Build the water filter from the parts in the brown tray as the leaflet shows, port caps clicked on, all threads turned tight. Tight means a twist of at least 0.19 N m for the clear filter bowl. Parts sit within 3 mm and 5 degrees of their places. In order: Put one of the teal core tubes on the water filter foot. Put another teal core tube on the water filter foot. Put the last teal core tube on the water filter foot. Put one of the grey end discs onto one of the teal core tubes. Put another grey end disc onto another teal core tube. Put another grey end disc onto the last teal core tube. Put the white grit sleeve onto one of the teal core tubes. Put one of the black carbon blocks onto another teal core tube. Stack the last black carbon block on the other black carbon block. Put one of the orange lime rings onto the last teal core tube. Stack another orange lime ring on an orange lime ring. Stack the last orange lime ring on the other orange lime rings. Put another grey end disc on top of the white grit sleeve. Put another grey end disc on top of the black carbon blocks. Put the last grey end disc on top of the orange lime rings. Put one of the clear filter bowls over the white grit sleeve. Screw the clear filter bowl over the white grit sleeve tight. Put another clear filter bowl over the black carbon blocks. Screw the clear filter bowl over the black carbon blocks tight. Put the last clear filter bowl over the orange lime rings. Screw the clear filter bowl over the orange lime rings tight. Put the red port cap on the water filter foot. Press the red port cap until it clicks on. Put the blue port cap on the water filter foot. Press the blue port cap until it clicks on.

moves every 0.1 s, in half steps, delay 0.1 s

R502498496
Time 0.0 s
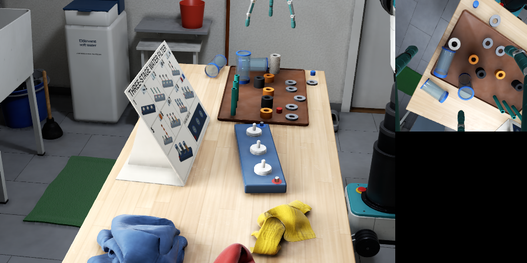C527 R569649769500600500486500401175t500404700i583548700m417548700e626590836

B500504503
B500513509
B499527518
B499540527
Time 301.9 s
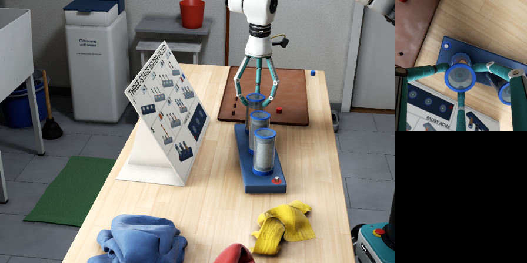C527 R543670633500600500482500402050t500468699i525516699m472516699e581578712

R503498499500496500500t500499500i501500500m499500500
R503498499500486500500t500499500i501501500m499500500
R503498499500452500500t500498500i501501500m499501500
R503498499500412500500t500498500i502501500m499501500
R501498498500378500500t500496500i505502500m496503500
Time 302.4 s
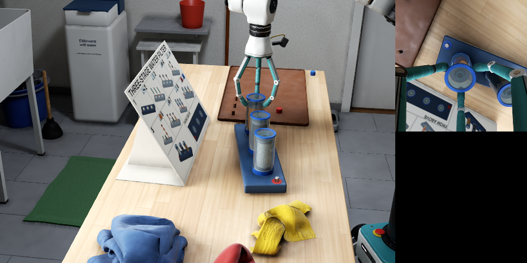C527 R543670633500600500489500401054t500466699i527517699m470517700e581578712

R500498500500360500500i506502500m497502500
R502498501500350500500t500498501
R500496500499346502500
R503498499499344502500
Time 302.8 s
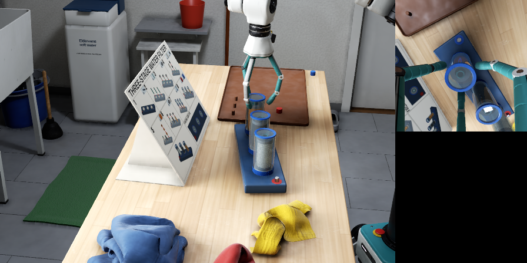C527 R543670633500600500554500416063t500462699i532519699m467519700e579583714

R503496499499344502500e492526507
R503498499502344501500
R503498497502344501500
R502498496500344500500
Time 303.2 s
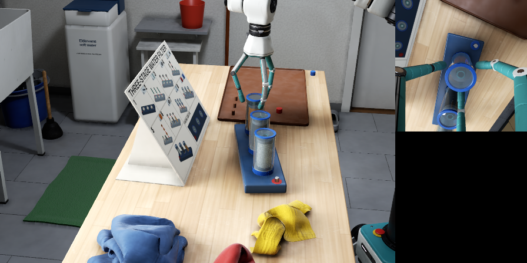C527 R543670634500600499596500472064t500462700i533519699m467519700e578587715

R503498499500344500500e494522504
R501498498500346500500
R503498499500346500500
R503498499500344500500
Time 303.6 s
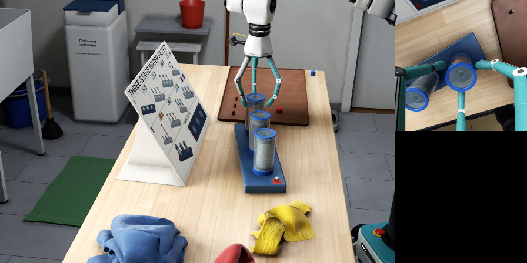C527 R543670633500600500580500560064t500462700i533519699m467519700e577590716

R503498499500344500500
R503498499500344500500
R503496499500344500500e496522505
R501498498500344500500
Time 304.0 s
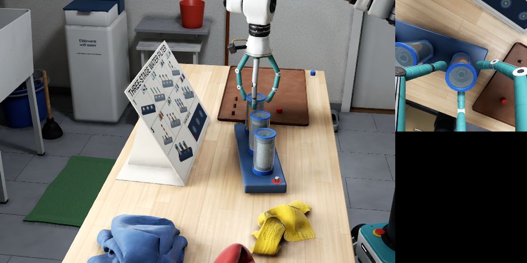C527 R543670633500600500511500599064t500462700i533519699m467519700e576594716

R501498498500344500500
R503498499500344500500e496518500
R503498497500352500500
R503498497500390500500
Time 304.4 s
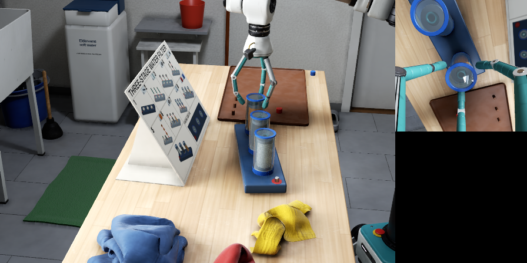C527 R543670633500600500434500576064t500462700i533519699m467519700e575597716

R503498499500434500500
hold
hold
hold
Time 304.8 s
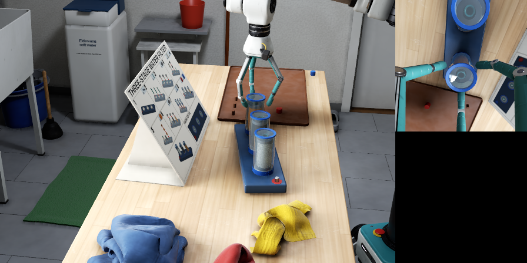C527 R543670633500600500407500537064t500462700i533519699m467519700e575598716

hold
Rt500503500i498499500m502498500
Rt500505500i496497500m504497500
Rt500505500m504497500
Rt500505500i496497500m505498500
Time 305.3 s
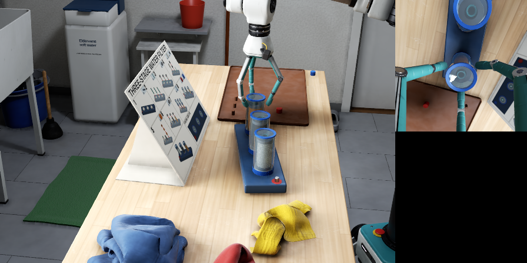C527 R543670634500600500407500536059t500465700i531518699m469518700e575598716

Rt500505500i496498500m505498500
Rt500501500i500501500m505498500
Rt500505499i494497499m506496499
Rt500511497i487492496m512492496
R503498497500508500500t500515496i481489495m518489495
R503498497500546500500
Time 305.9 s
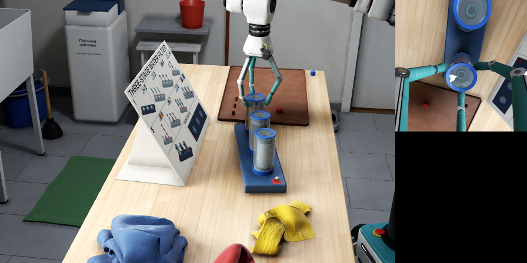C527 R543670634500600500407500536051t500469700i529516699m473516700e575598716

R503498497500590500500m518490495e502492501
R501498498500626500500
R501498498500646500500
R501498498500652500500e505482503
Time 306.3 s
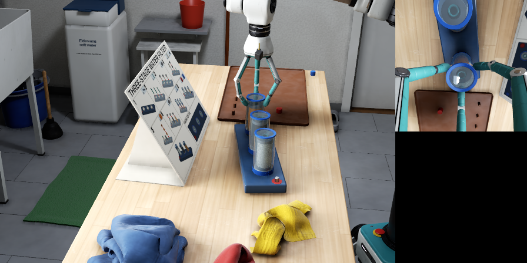C527 R543670633500600500425500566050t500470699i528516699m473516700e575597716

R503498499500656500500
R503498499500656500500
R503498499500656500500
R503498499500656500500
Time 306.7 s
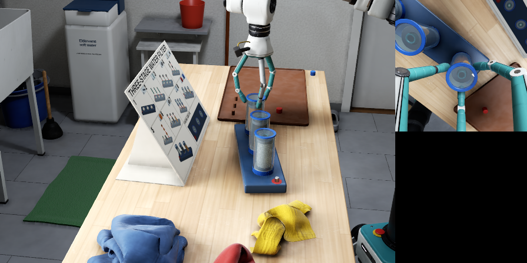C527 R543670633501600500496500600050t500470699i528516699m473516700e576594716

R503498499502656501500e505480498
R503498499502658501500
R503498499500658500500
R503498499500658500500
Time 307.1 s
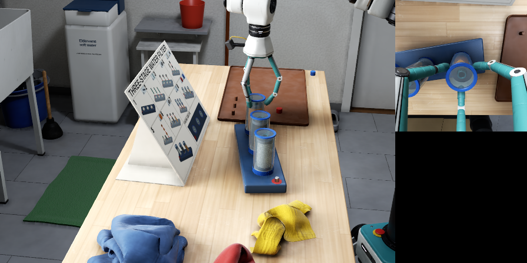C527 R543670633500600500570500571050t500469699i528516699m473516699e577591716

R504498500500656500500
R504498500500656500500e507476494
R504498500500656500500i481491495m517489495
R504498500500656500500
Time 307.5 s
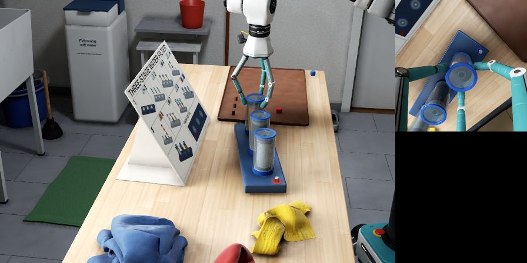C527 R543670633500600500600500497050t500469699i528516699m473516699e577588715

R503498497500656500500
R503498497500656500500
R503498497500656500500e508474488
R503498497500656500500
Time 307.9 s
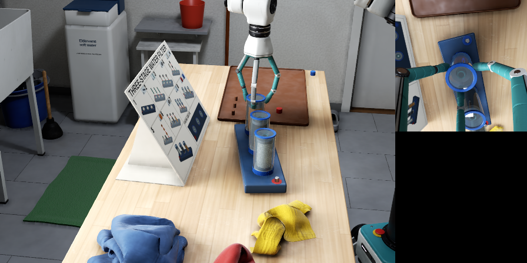C527 R543670633500600500573500432050t500469699i528516699m473515699e579584714

R503498497500650500500
R503498497500612500500
Ri483491496m518491495
hold
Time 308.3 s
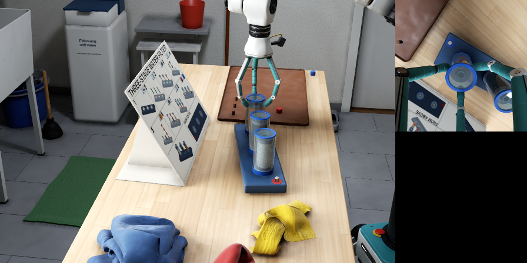C527 R543670633500600500494500400050t500469699i528516699m472515699e580580713

R503496497500510500500
hold
hold
hold
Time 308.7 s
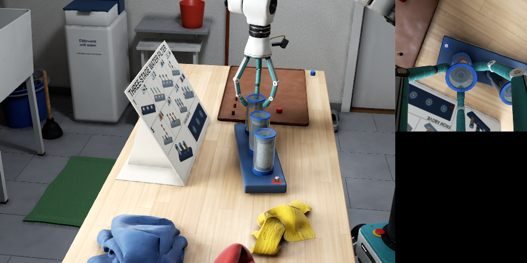C527 R543670633500600500481500402050t500469699i528516699m473515699e580579712

R503498497t500510498i487493497m514493496
R503498497500496500500t500503499i496498499m505498499
R503498497500494500500t500499500i501500500m499500500
R503498497500486500500t500499500i501501500m499501500
R503498499500452500500t500499500i502501500m499501500
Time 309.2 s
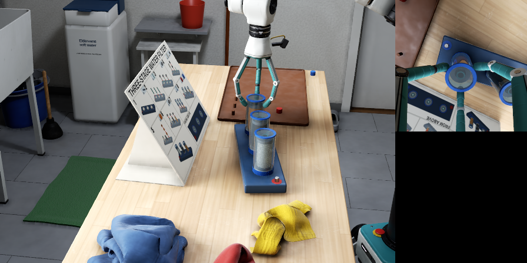C527 R543670633500600500482500402053t500467699i528517699m471515700e580579712

R503498499500412500500t500498500i502501500m499502500
R501498498500376500500t500495500i504502500m496503500
R501498498500356500500t500495500m497503500e490526507
R501498498500348500500
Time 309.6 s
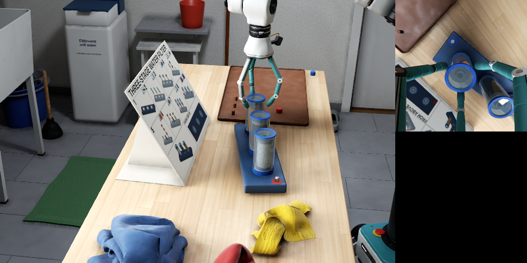C527 R543670633500600500527500404061t500463699i531518699m468518700e579582713

R503498499500344500500t500499500
R503498499500342500500
R503498499500342500500
R503498499500342500500
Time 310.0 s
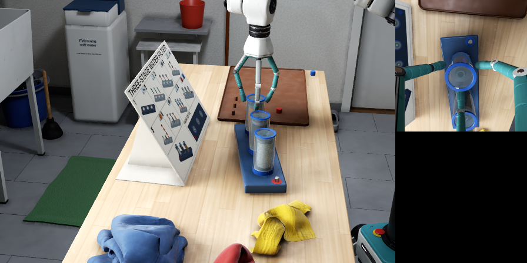C527 R543670633500600500589499454064t500461699i533519699m467519700e578585714

R503498499500342500500
R503498499499342502500e494524504
R503498499499342502500
R503498499499342502500
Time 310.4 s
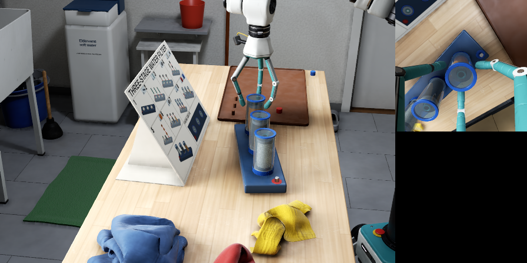C527 R543670633501600500597499525064t500461699i533519699m467519700e577590715

R503498499500342500500
R501498498500342500500
R501498498500342500500e494520499
R503496499500342500500
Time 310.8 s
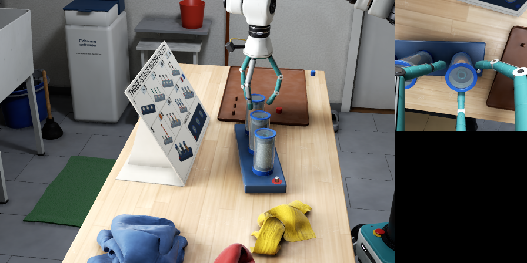C527 R543670633500600500537500593064t500461699i533519699m467519700e576593716

R503498499500342500500
R503496499500342500500
R503498499500342500500e497518503
R503498499500342500500
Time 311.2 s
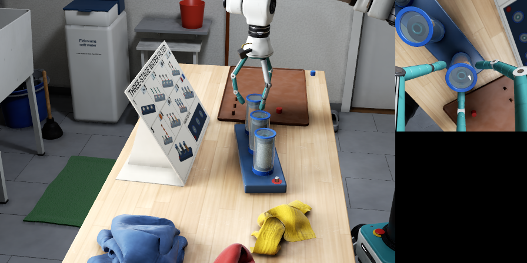C527 R543670633500600500456500590064t500461699i533519699m467519700e575596716

R503498497500350500500
R503498497500388500500
hold
R503498499500470500500
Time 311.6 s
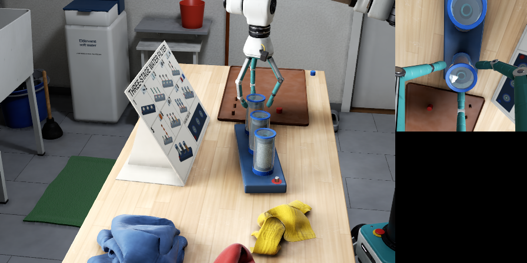C527 R543670633500600500408500538064t500461699i533519699m467519700e575598716

R503498499
hold
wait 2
Rt500502500i498499500m503499500
Rt500505500i496498500m504497500
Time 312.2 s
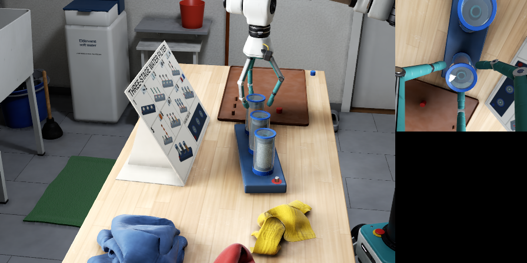C527 R543670633500600500405500531064t500461699i533519699m467519700e575599716

Rm504497500
Rt500505500i496498500m504497500
Rt500505500i496498500m505498500
Ri501500500m501500500
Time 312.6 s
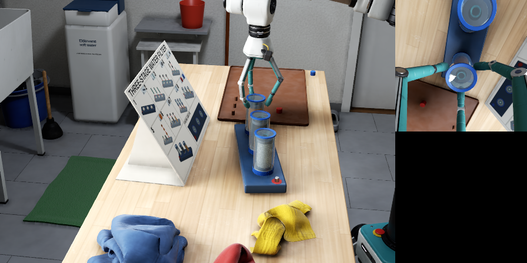C527 R543670633500600500405500531054t500467699i529517699m471516700e575599716

Ri496497499m505497498
Rt500507498i489493497m512493497
Rt500513497i482489496m518489495
Ri482490495m518490495
R503498499500508500500t500513497
R503498499500542500500
R501498498500584500500e502492501
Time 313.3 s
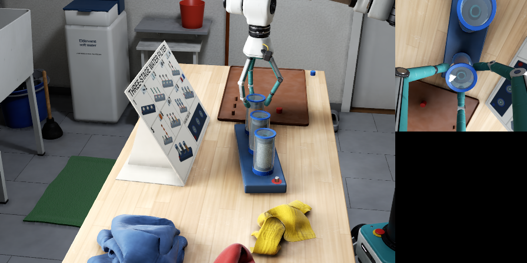C527 R543670633500600500405500532050t500469699i528516699m473516699e575599716

R501498498500618500500
R501498498500634500500
R503498499499642502500
R503498499502644501500e504482500
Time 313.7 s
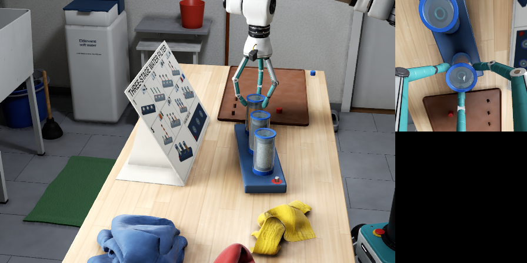C527 R543670633501600500439501579050t500469699i528516699m473516699e575597716

R503498499502646501500
R503498499502646501500
R503498499500646500500
R503498499500644500500
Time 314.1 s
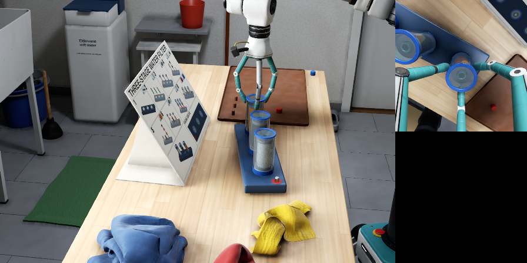C527 R543671633500600500511500599050t500469699i528516699m473516699e576594716

R503498499500644500500
R503498499500644500500
R503498499500646500500e506480496
R503498499500646500500
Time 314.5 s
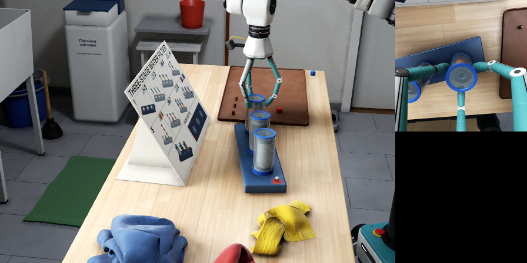C527 R543671633500600500576500565050t500469699i528516699m473516699e576592716

R503498499502646501500
R503498499502646501500
R503498499500644500500i482492496m517489496
R503498499500644500500e506478492
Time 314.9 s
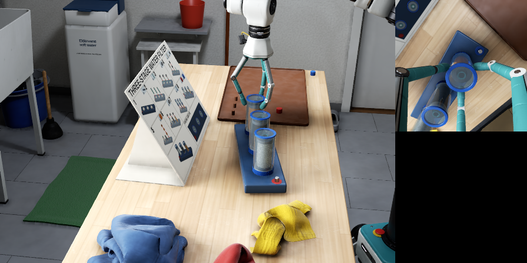C527 R543671633500600500600500493050t500469699i528516699m473516699e577589715

R505498498500644500500
R503498497500646500500
R503498497500646500500
R503498497500646500500
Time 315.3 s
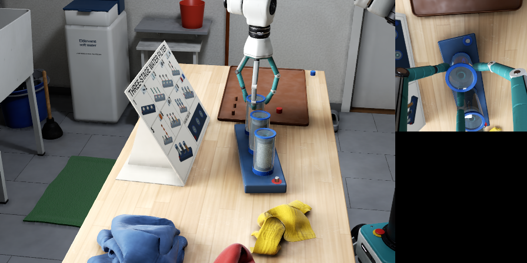C527 R543671633500600500568500426050t500469699i527516699m472515699e578585714

R503498497500646500500
R503498497500638500500i483491495m518491495
R503498497500602500500e508478493
R503498497500560500500
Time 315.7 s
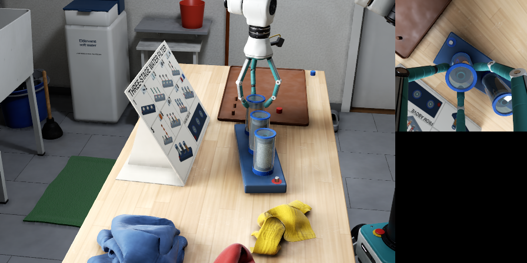C527 R543671633500600500499500400050t500469699i527516699m472515699e579582713

hold
R503498497500510500500
hold
hold
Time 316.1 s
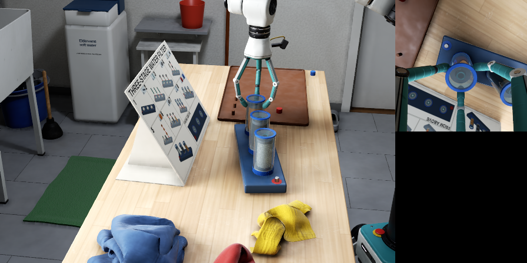C527 R543671633500600500481500402050t500469699i527516699m472515699e580579712

hold
R503498497500498500500t500510498i487493497m514493497
R503498497500496500500t500503499i496498499m505498499
R503498497500494500500t500499500i501500500m499500500
R503498499500486500500t500499500i501501500m499501500
R503498499500450500500t500499500i502501500m499501500
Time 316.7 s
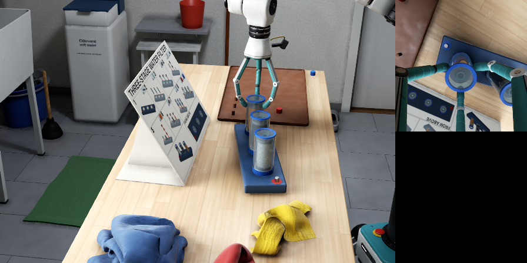C527 R543671633500600500481500402052t500468699i528516699m472515700e580579712

R503498499500410500500t500498500i502501500m499502500
R501498498500374500500t500496500i504502500m496504500
R501498498500354500500
R500498500500346500500m498502500
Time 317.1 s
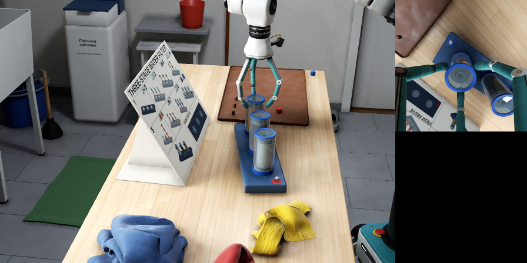C527 R543671633500600500509500400057t500465699i530518699m469517700e579582713

R502498501500342500500t500499500
R502498501500340500500i501500501
R503498499500340500500e493524506
R503498497500340500500
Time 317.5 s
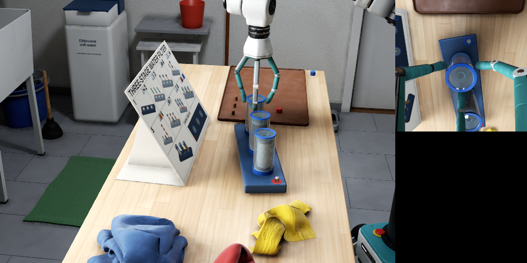C527 R543671633501600500584499446063t500462699i533519699m467519700e578587715

R502498496500340500500
R501496498500340500500
R503496499500340500500
R503498499499338502500e495522506
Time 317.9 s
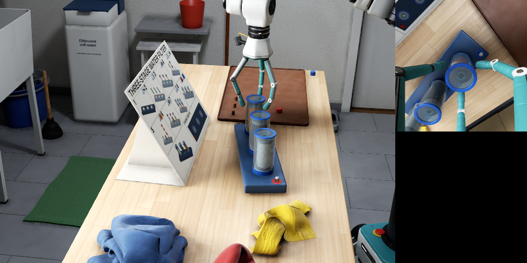C527 R543671633501600500596499527064t500462699i533519700m467519700e577590715

R503498499499338502500
R503498499499338502500
R503498499500340500500
R503498499500340500500
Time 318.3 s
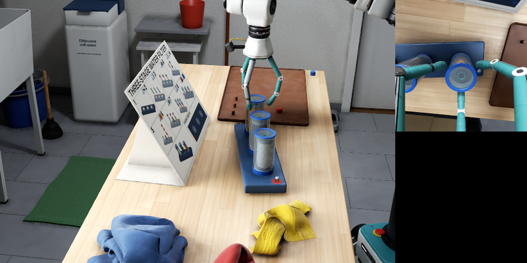C527 R543671633500600500543500590064t500462699i533519700m467519700e576593716

R503498499500340500500e496520505
R503498497500340500500
R503498499500340500500
R503498499500340500500
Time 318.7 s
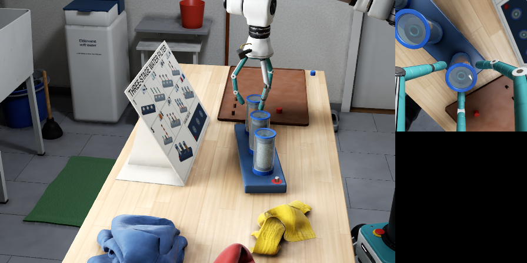C527 R543671633500600500461500592064t500462699i533519700m467519700e575596716

R503498499500346500500e498512504
R503498499500386500500
R503496497500432500500
hold
